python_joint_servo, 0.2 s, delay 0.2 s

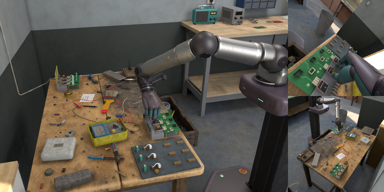R joints -1 75 -48 69 -105 -92 26, 555 -120 58, 0 0 -100, -11 99 0, 2, tips 14 35 124, 16 59 126, 7 45 70, -10 41 62, -22 41 55. Torso joints 692. Base. Camera 860 867 714, -22 -86 -46, -97 25 -1
arm.servo_j([-0.021, 1.318, -0.841, 1.200, -1.830, -1.610, 0.459])
arm.gripper.move(0.002)
arm.move_thumb(0.014, 0.035, 0.124)
arm.move_index(0.016, 0.059, 0.126)
arm.move_middle(0.007, 0.045, 0.070)
arm.move_ring(-0.010, 0.041, 0.062)
arm.move_little(-0.022, 0.041, 0.055)
torso.move(0.692)
base.move(0.000, 0.000, 0.000)

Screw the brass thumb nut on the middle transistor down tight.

arm.gripper.move(0.010)
arm.move_thumb(0.015, 0.030, 0.124)
arm.move_index(0.016, 0.063, 0.125)
arm.move_ring(-0.010, 0.041, 0.061)
arm.move_little(-0.022, 0.041, 0.056)
